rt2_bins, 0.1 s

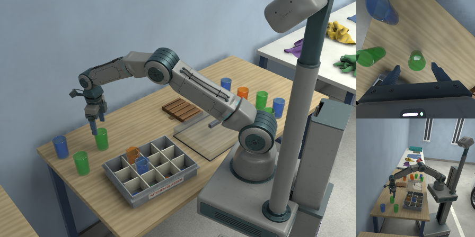R 713 68 125, 0 0 -100, 37 -93 0, 84. Base. Camera -216 977 1076, 41 -69 -59, -86 -51 -1

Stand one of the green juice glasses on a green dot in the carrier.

0 128 128 128 128 128 128 61 128 128 128
